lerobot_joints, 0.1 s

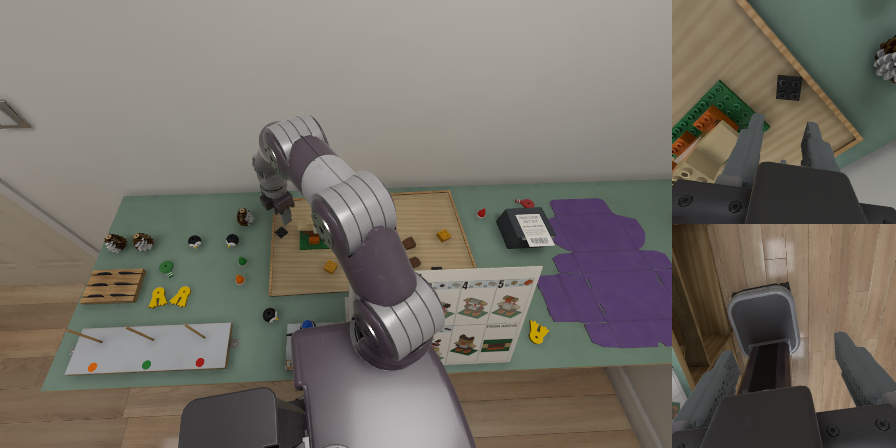R joints -5 -5 41 121 0 24 5, 306 -166 239, 0 0 -100, 0 -100 0, 94. L joints 113 50 31 63 1 36 98, -127 624 99, 1 0 -100, -52 85 0, 39. Torso joints 805. Base. Head 81 57. Camera -50 72 868, 9 54 -84, 99 -16 0
{"right_j1.pos": -4.9, "right_j2.pos": -5.2, "right_j3.pos": 40.6, "right_j4.pos": 120.6, "right_j5.pos": 0.2, "right_j6.pos": 24.0, "right_j7.pos": 4.6, "right_grip.pos": 100, "left_j1.pos": 113.4, "left_j2.pos": 50.1, "left_j3.pos": 30.9, "left_j4.pos": 62.8, "left_j5.pos": 0.6, "left_j6.pos": 36.1, "left_j7.pos": 97.8, "left_grip.pos": 41, "t1.pos": 805.2, "forward.pos": 0.0, "left.pos": 0.0, "turn_left.pos": 0.0, "pan.pos": 80.9, "tilt.pos": 56.9}

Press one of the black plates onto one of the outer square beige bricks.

{"right_j1.pos": -4.8, "right_j2.pos": -5.1, "right_j3.pos": 40.7, "right_j4.pos": 120.6, "right_j5.pos": 0.1, "right_j6.pos": 23.9, "right_j7.pos": 4.7, "right_grip.pos": 100, "left_j1.pos": 113.7, "left_j2.pos": 55.6, "left_j3.pos": 30.8, "left_j4.pos": 59.5, "left_j5.pos": 0.3, "left_j6.pos": 33.4, "left_j7.pos": 102.1, "left_grip.pos": 41, "t1.pos": 805.3, "forward.pos": -0.1, "left.pos": -0.1, "turn_left.pos": 0.0, "pan.pos": 80.7, "tilt.pos": 56.8}
